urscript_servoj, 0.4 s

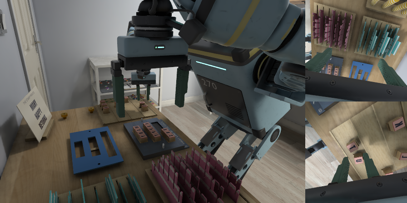R joints 148 49 -117 133 -82 74 8, 382 -201 60, 0 0 -100, 95 -32 0, 34. L joints 142 37 -86 69 99 -111 121, 596 294 255, 0 1 -100, 100 -5 0, 110. Torso joints 331. Base. Camera 752 587 398, -44 -82 -38, -89 46 3
servoj([2.5908, 0.8565, -2.0398, 2.3234, -1.4233, 1.2894, 0.1336]) # right
rq_move(176) # right
servoj([2.4711, 0.6493, -1.4935, 1.2105, 1.7253, -1.9318, 2.1182]) # left
rq_move(0) # left
set_torso([0.331])
set_base([0.000, 0.000, 0.0000])

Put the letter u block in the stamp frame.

servoj([2.5822, 0.9176, -2.0557, 2.3392, -1.4531, 1.3123, 0.1224]) # right
set_base([0.000, 0.000, 0.0001])
